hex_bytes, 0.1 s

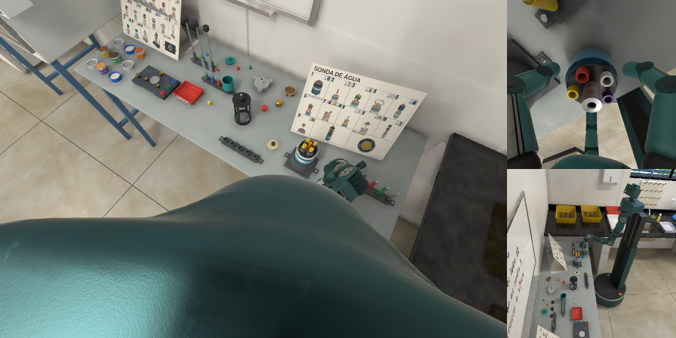R 285 795 275, 0 100 0, -17 0 -99, 93, tips 0 -55 152, 47 27 152, -48 28 152. Base. Head 15 67. Camera 1688, 0 92 40, 100 0 0

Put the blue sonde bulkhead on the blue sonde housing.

8087FD85B8008008005D5800800800800800800800800800800800800800800
